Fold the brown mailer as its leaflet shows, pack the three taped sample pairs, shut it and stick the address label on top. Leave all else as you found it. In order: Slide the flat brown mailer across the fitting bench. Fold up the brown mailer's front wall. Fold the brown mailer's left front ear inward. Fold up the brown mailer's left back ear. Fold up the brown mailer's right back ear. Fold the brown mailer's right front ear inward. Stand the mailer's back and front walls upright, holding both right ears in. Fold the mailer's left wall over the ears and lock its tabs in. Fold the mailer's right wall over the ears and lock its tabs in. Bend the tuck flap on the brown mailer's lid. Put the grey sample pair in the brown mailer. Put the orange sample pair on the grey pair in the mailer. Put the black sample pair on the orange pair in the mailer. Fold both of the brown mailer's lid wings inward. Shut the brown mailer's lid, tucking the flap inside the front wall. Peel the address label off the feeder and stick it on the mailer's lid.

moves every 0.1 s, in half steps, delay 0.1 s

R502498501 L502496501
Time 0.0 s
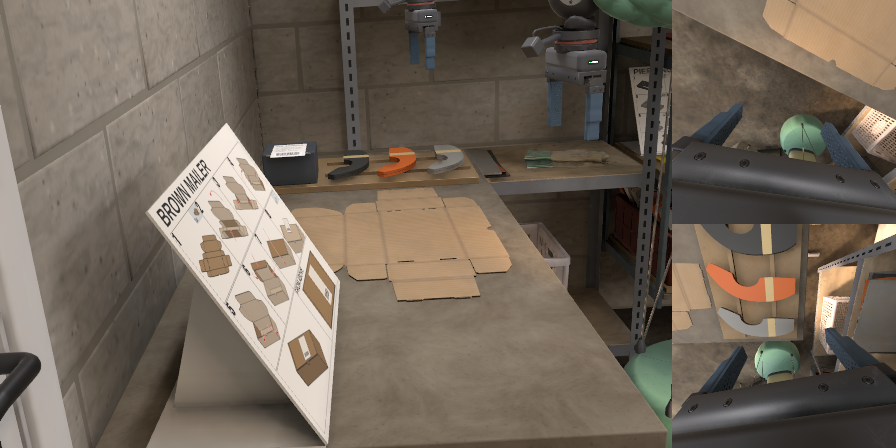C518 R548560700500600500481500598110e603486813 L591571548500600500480500598110e706526495

B501502500
B502506499
B504512497
B506518495
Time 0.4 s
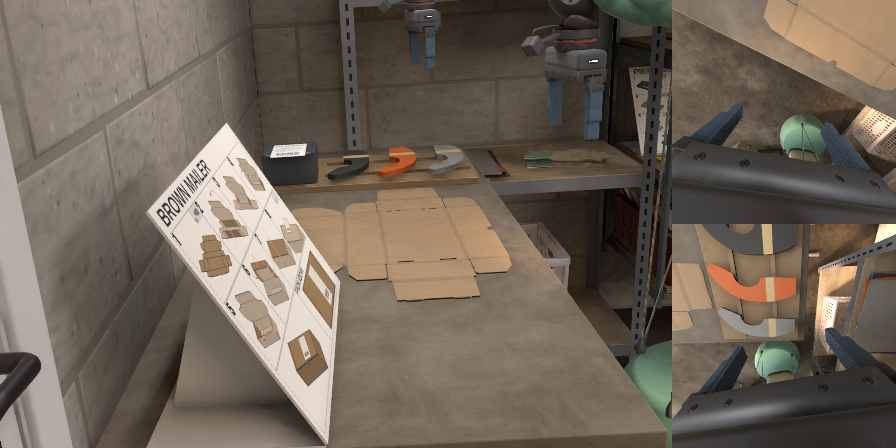C518 R547560699500600500481500598110e603486811 L590571547500600500481500598110e705526492

B507524494
B509530493
B511535492
B514541490
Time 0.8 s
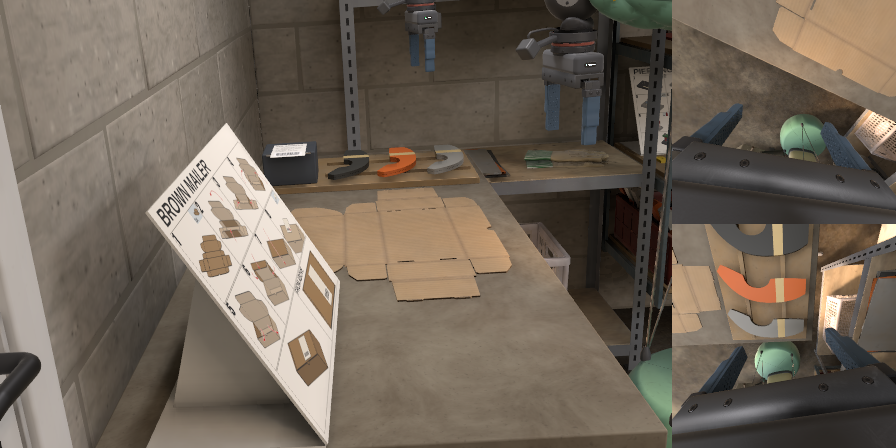C518 R547560690500600500483500599110e605486801 L586571537500600500483500599110e700526481

B515545489
B516549488
B517552488
B518556487
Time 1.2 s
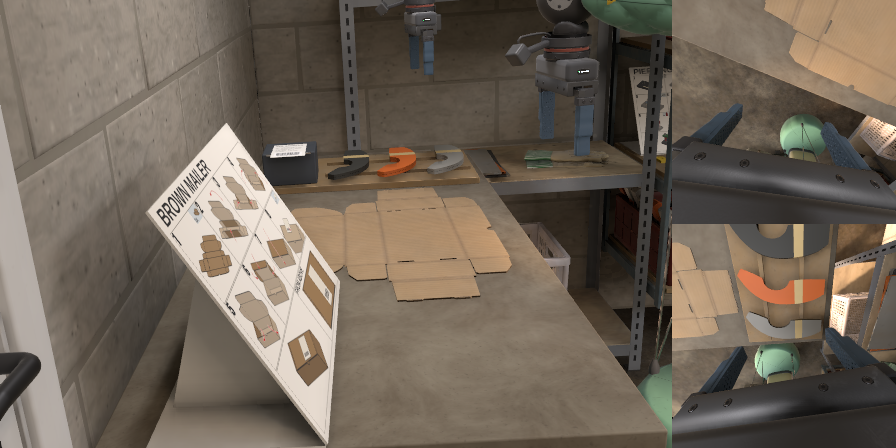C518 R544560676500600500486500599110e606486785 L579571521500600500486500599110e690526461

B519558486
B519559486
B520561486
B520561486
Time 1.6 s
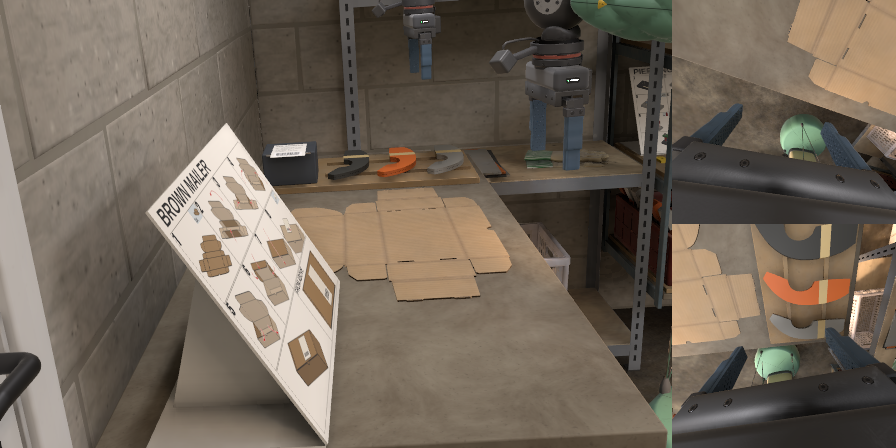C518 R541560658500600500490500600110e608486764 L569571502500600500490500600110e679526437

B521562485
B520559485
B520559486
B518556487
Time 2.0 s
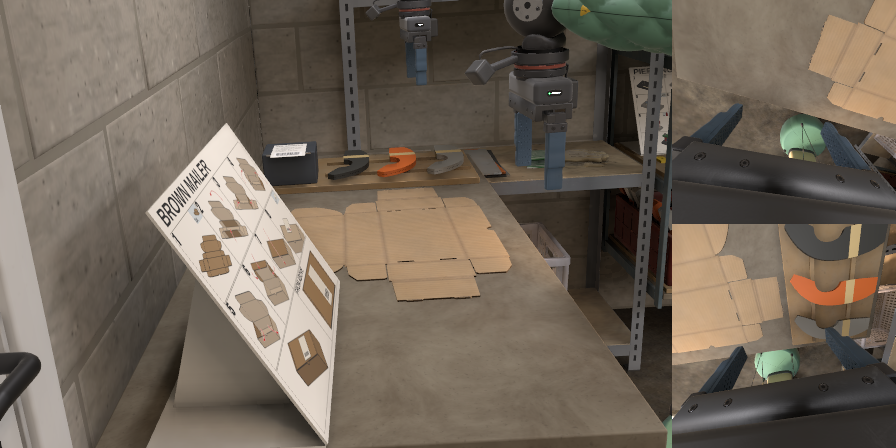C518 R538560641500600500494500600110e608486748 L560571484500600500494500600110e668526419

B517553488
R504496505 B517550488
B516547489
B513541490
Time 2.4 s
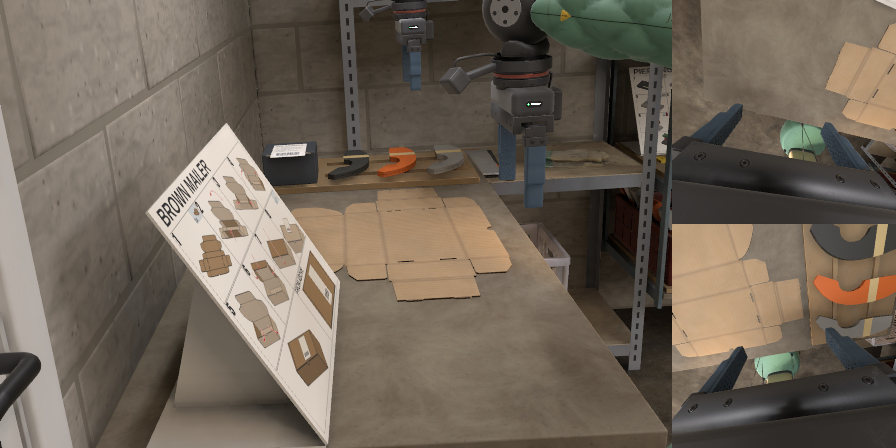C518 R533560624500600500498500600110e608486726 L549571466500600500498500600110e652526394

B512537491
B511533492
L503496503 B509527494
B506521495
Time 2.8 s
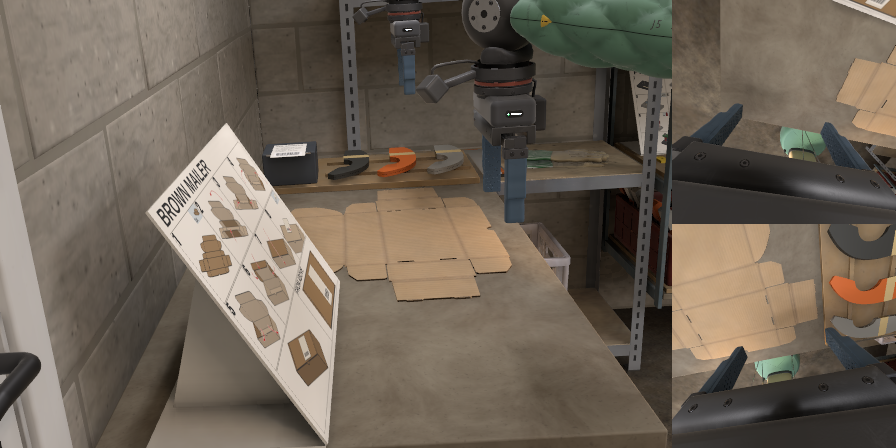C518 R530560614500600500501500600110e607486714 L542571456500600500500500600110e644526381

B504515496
B503508498
hold
hold
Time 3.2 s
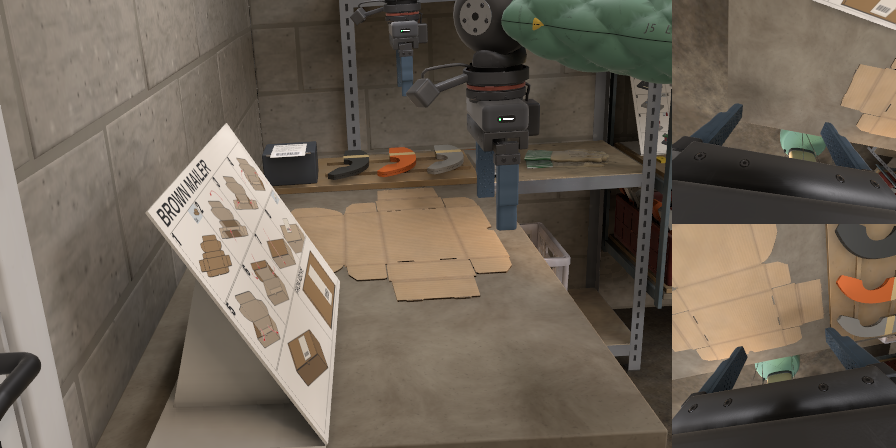C518 R529560611500600500501500600110e607486711 L540571453500600500501500600110e642526378

hold
hold
hold
hold
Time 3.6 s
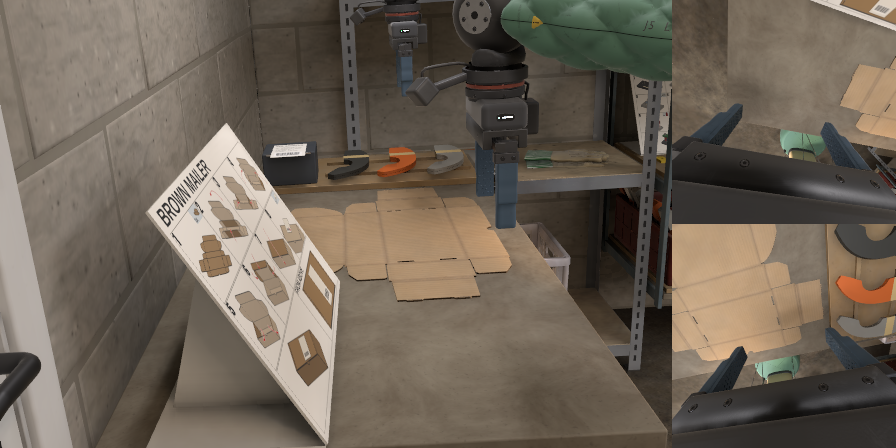C518 R529560612500600500501500600110e607486710 L540571454500600500501500600110e642526378

hold
hold
hold
hold
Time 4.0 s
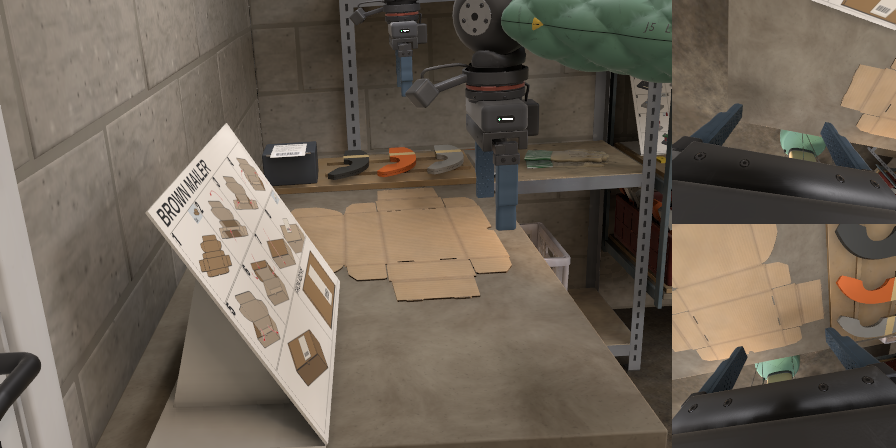C518 R529560611500600500501500600110e607486710 L540571453500600500501500600110e642526378

R502502501 L502502501
R502514501e491522490 L502514501e488524510
R502530501e492538492 L502528501e488540510
R502544501e492550492 L502542501e488552510
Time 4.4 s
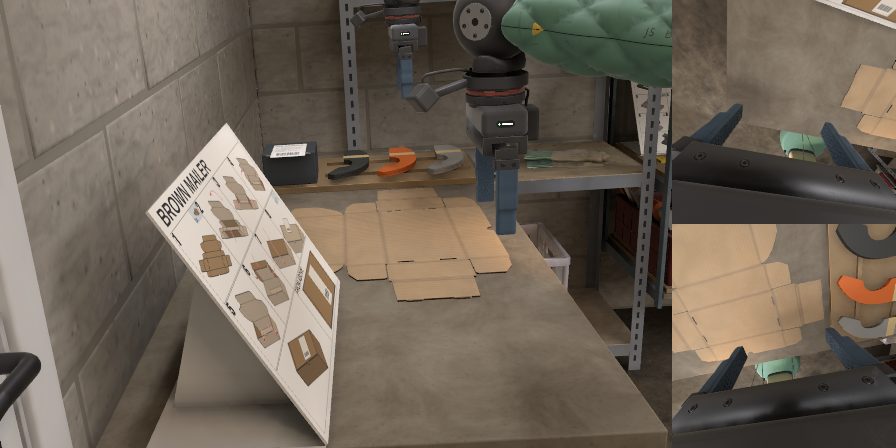C518 R529564612500600500501500600110e607490710 L540575454500600500501500600110e642529378

R501548502e491552490 L500548500e490554509
R502554501e491556490 L502554499e493556510
R504544501e492548492 L502542501e490552509
R504538501e492546492 L502536501e490550509
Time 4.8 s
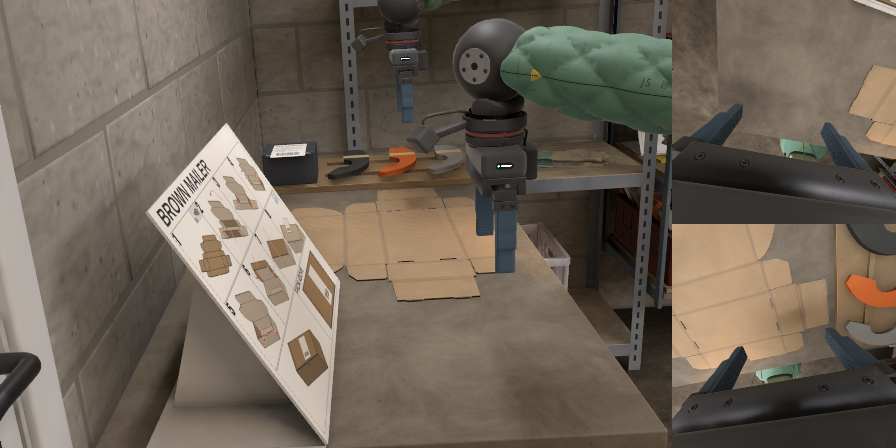C518 R529575612500600500501500600110e607499710 L540586453500600500501500600110e642539378

R502540501e492548492 L504538501e490550509
R502540501e491548490 L502540501e490548509
R502536501e492544492 L501536502e488546510
R502536501e492544492 L502536501e488548510
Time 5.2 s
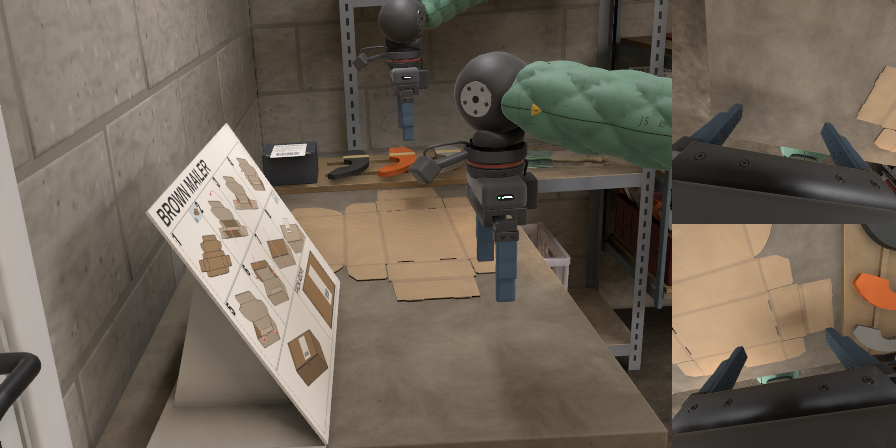C518 R529583612500600500501500600110e607508710 L540595454500600500501500600110e642548378

R502538501e492546492 L502536499e490548507
R502542501e492550492 L502540499e490550509
R502538501e492546492 L502536501e490548509
R502526501e492540492 L502526501e488544508
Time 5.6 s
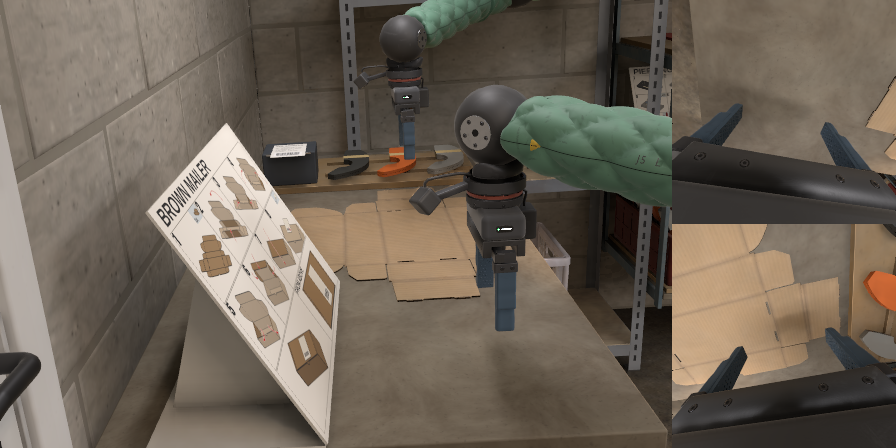C518 R529592612500600500501500600110e607517710 L540603453500600500501500600110e642557378

R502512501e492526492 L502512501e488530508
hold
hold
hold
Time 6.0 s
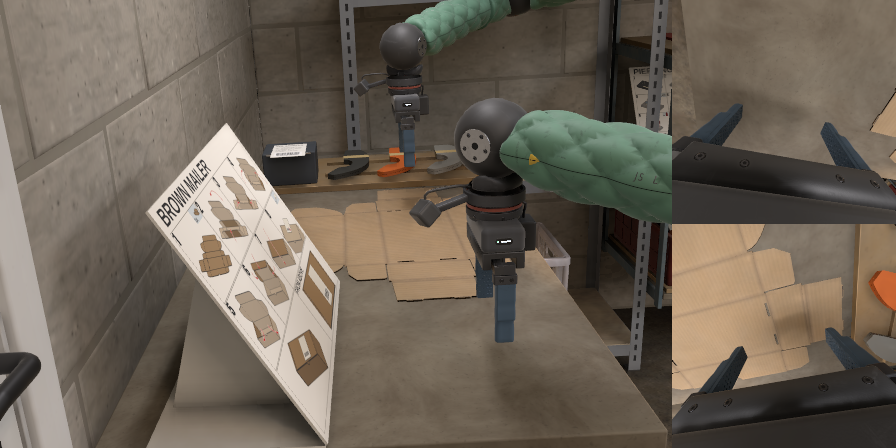C518 R529594612500600500501500600110e607520710 L540605453500600500501500600110e642559378

hold
hold
hold
L501496504
L499496511
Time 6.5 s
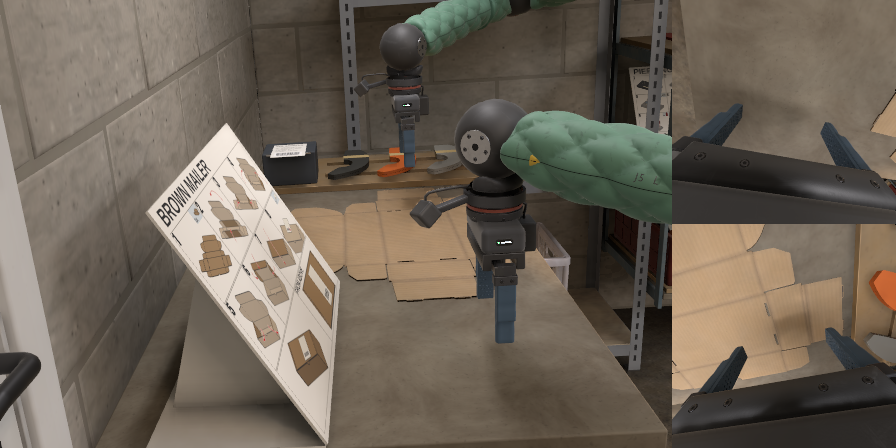C518 R529594612500600500501500600110e607520710 L540605453500600500501500600110e642560378

L499496519502502501500e478504512
L496494524e476500511
L495492528e470496512
L494492537502502501500e467496515
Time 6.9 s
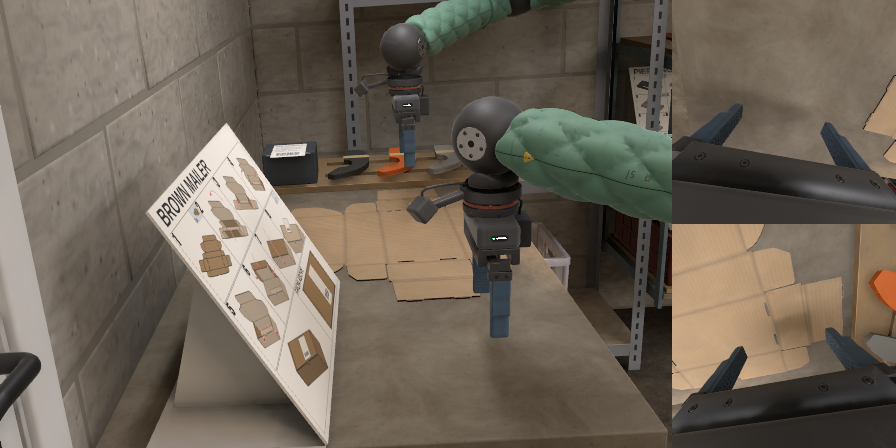C518 R529594612500600500501500600110e607520710 L539604458500600501502499600110e638559379

L493490541504502501500e465496516
L492488546504502501500e461494517
L493490550504502501500e457490518
L494488554504504501500e455486519
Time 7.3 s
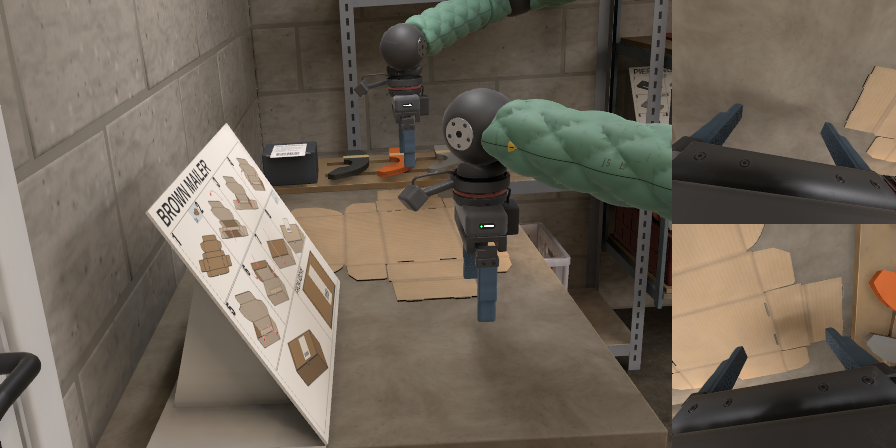C518 R529594612500600500501500600110e607520710 L537603467499600504504496600110e632556381

L495486557e453484519
L496486559504502501500e450480520
L495486557504502501500e451478520
L496484559504504501500e448474523
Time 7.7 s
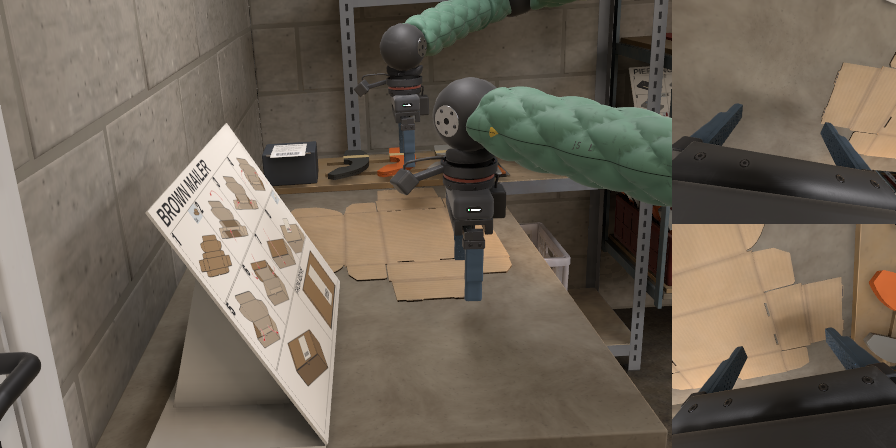C518 R529594612500600500501500600110e607520710 L536601479499600507505493600110e623551384

R502496499 L498484559e446470523
L501484556502502501500e448468523
L502484553502502499500e449466525
L502484551e451464524
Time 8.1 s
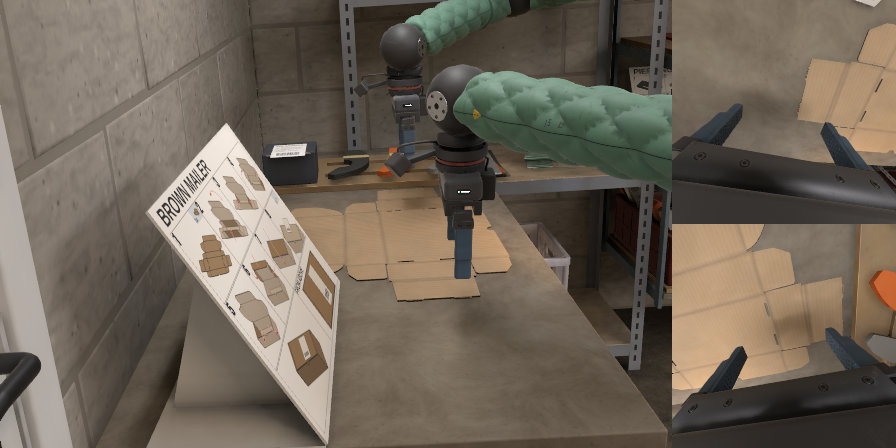C518 R529594612500600500501500600110e607520710 L535598491499600508507492599110e614543387

L503486547e451460524
L504486545e453458524
L506486538e454452523
L505484534498500501500e456450522
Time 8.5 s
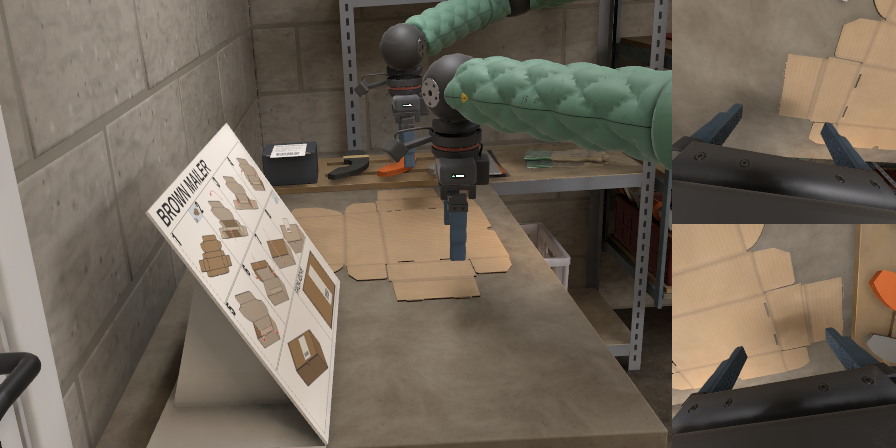C518 R529594612500600500501500600110e607520710 L536596501499600508508492599110e605533390

L506486529498500499500e457450524
L507488525498500499500e463456523
L505488519498498499500e466452520
L506488515498498499500e469454521
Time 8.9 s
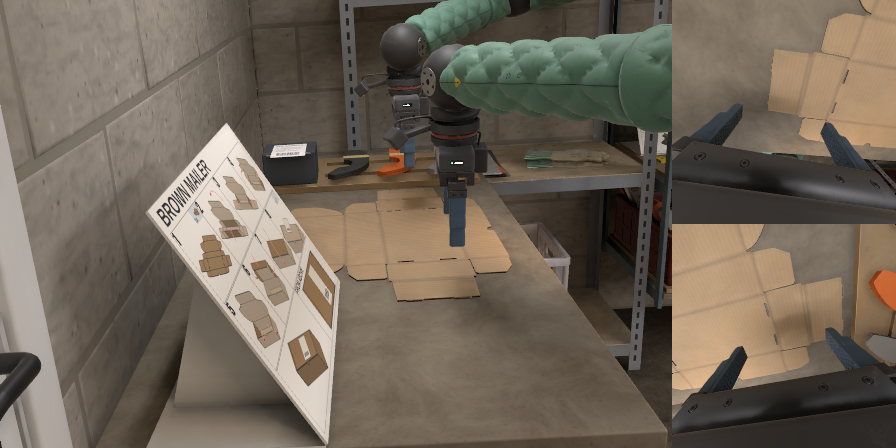C518 R529594612500600500501500600110e607520710 L536594506499600506507494600110e600525393

L505490511498498499500e470454521
L506492507496496499500e474460520
L505490505e476460519
L505490503496496501500e478462519
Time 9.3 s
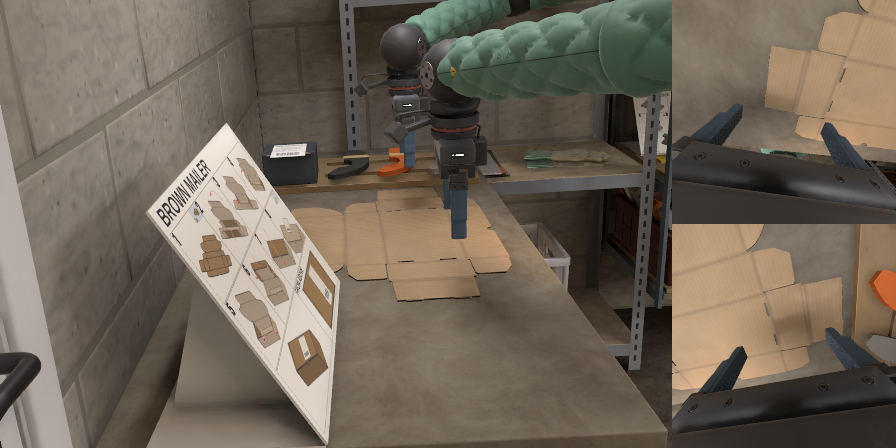C518 R529594612500600500501500600110e607520711 L537592508500600503505497600110e594512396

L502492499496496501500e480466518
L502492499e482468517
L503494497498498499500e484476517
L503494497498496499500e487484514
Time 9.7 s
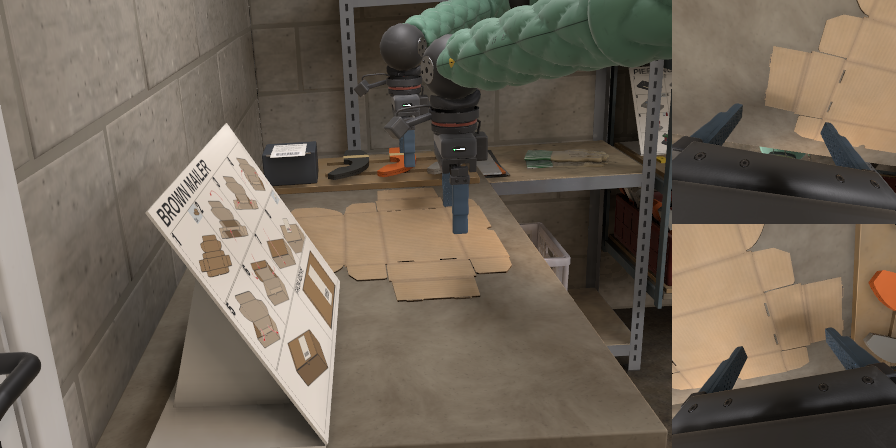C518 R529594612500600500501500600110e607520711 L537591508500600501503499600110e592504398

L503494497e489486511
Re491508490 L503496497e488490510
L503496497498500501500e492496508
hold
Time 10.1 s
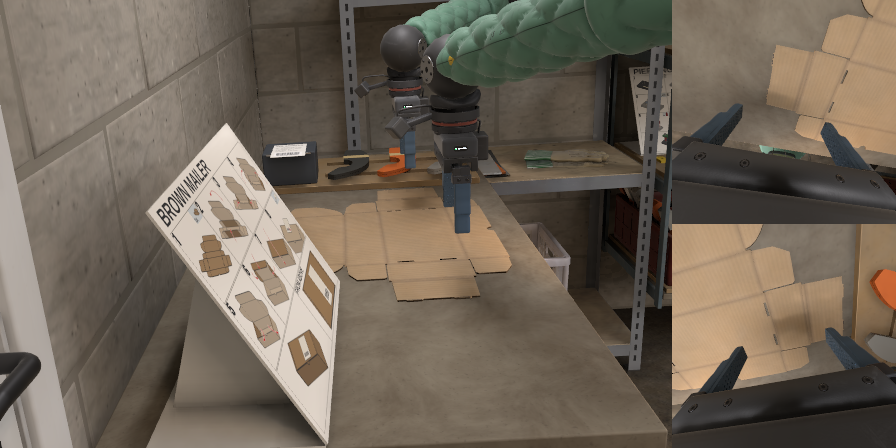C518 R529594612500600500501500600110e607520711 L537590508500600500501500600110e591500398

hold
hold
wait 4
L504494499
hold
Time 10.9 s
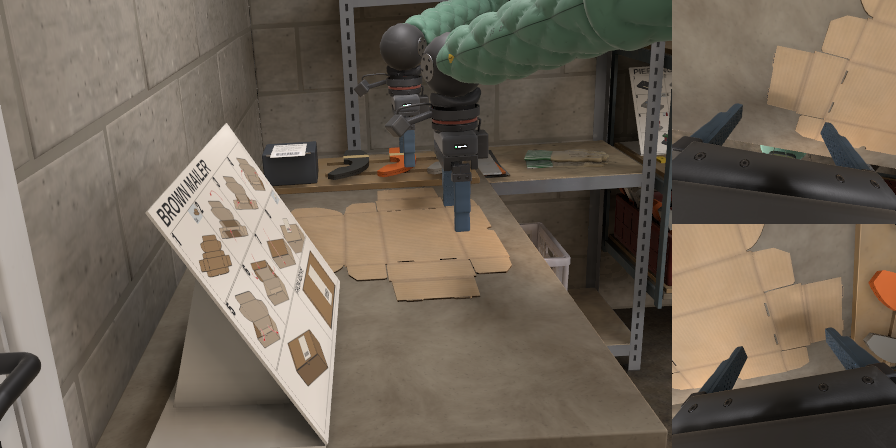C518 R529594612500600500501500600110e607520711 L537591508500600500501500600110e591501398

hold
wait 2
R500498500
R494498500499498504500
R487496497498494509500
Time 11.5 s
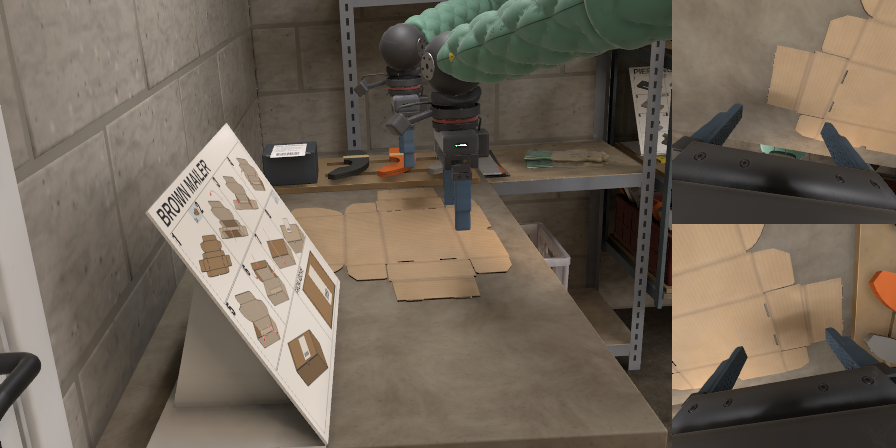C518 R528594612499600500501500600110e607520711 L537590508500600500501500600110e591501398

R479496500499490511500
R471494500498486515500
R462494498498482521500e495500495
R456492498496480524500e495500495
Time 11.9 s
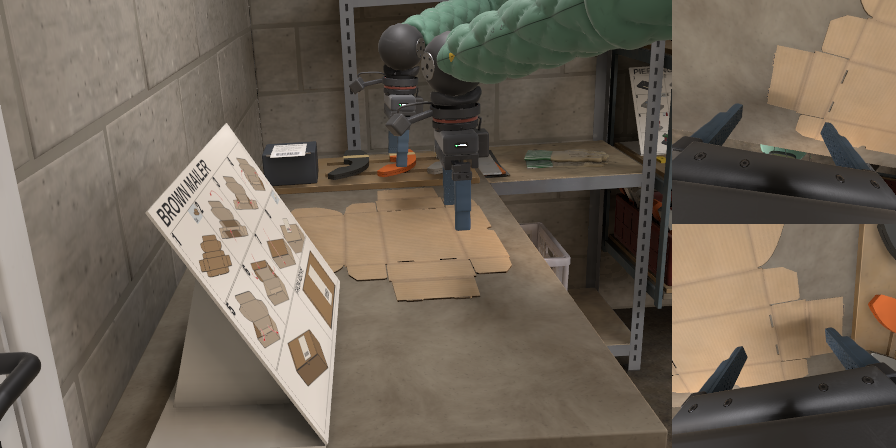C518 R523594612491600498493501600110e607520711 L537590508500600500501500600110e591501398

R449488497497476528500e495500495
R444484499499472534500e497502497
R437476499502468537500e497504497
R433472498503462541500e500502500
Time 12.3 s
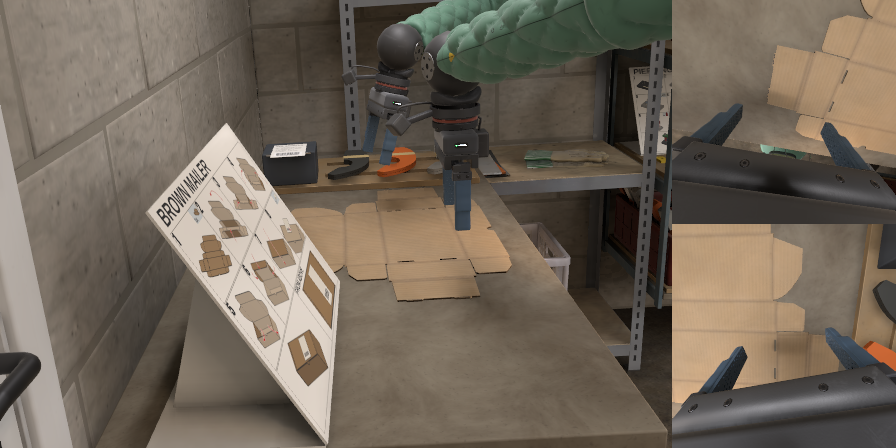C518 R510591612468594493471498596110e608519712 L537590508500600500501500600110e591500398

R431466496506458544500e500502500
R428456495510456549500
R429448493514452552500
R433442490517448555500
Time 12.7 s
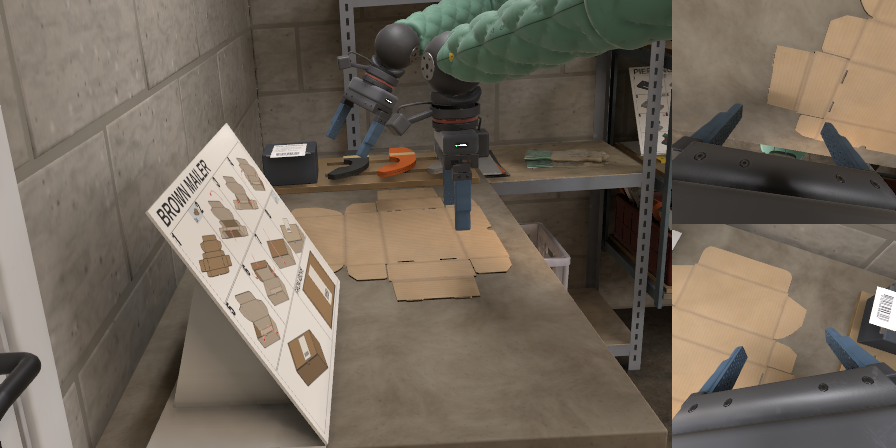C518 R495583611442580483446477581110e610518713 L537590508500600500501500600110e591501398

R440436486522446558500
R447430481528442563500
R459426478533440566500
R472424475537440566500
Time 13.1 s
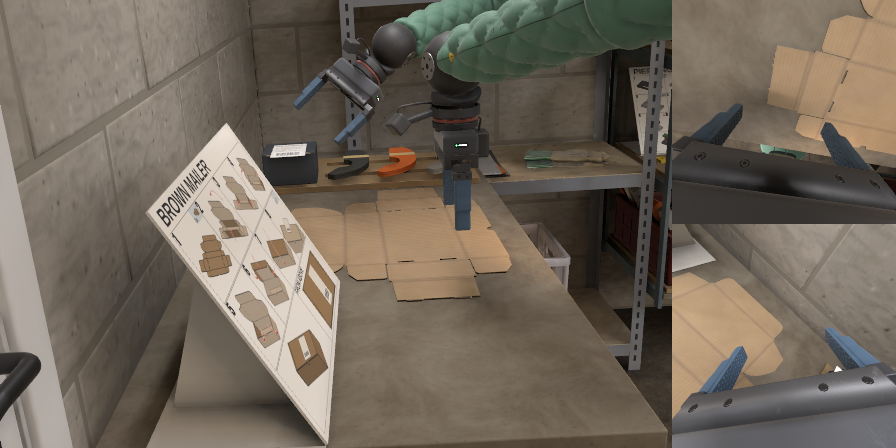C518 R483569607422554468437438547110e612517715 L537590508500600500501500600110e591501398

R483424469542440567500
R499430465544440569500
R512436461549436573500
R527446461554438574500
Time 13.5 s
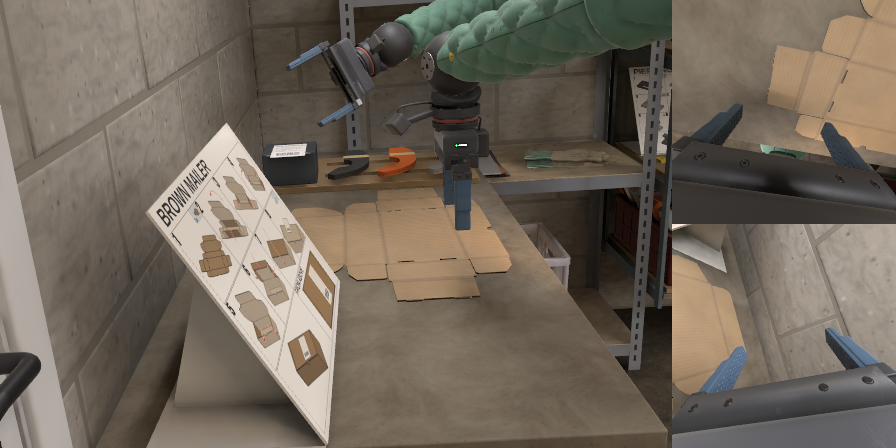C518 R482555600422528445468405497110e614515718 L538590508500600500501500600110e591501398

R539456460556438576500
R549472461559436577500
R558488461562434580500
R562504462562434580500e487506489
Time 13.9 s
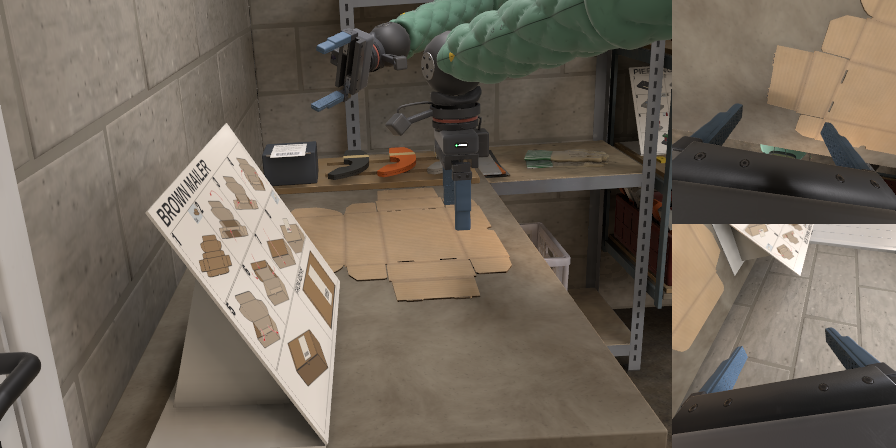C518 R491549593441517421534417456110e616515719 L538590508500600500501500600110e591501398

R563518466561434578500
R557528474560436575500
R553542483560438575500
R548550493557438571500
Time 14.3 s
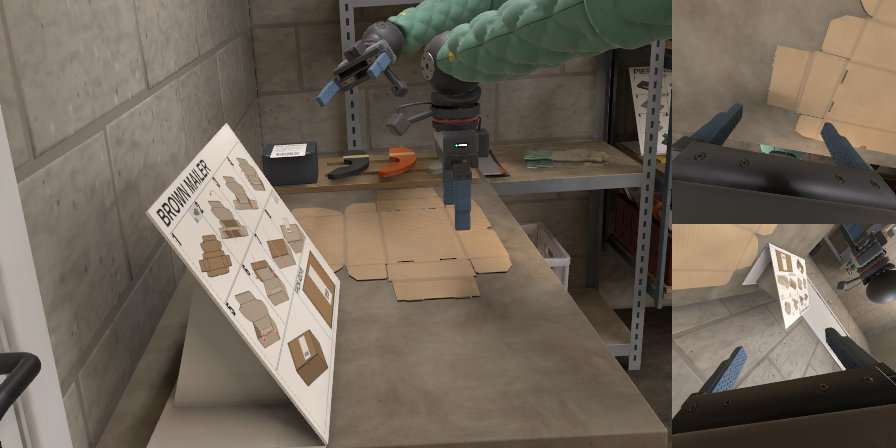C518 R503556587468530410588473460110e615513718 L537590508500600500501500600110e591501398

R545558504556436567500
R538560516554438562500
R533562528553436558500e473506478
R527562536552436554500
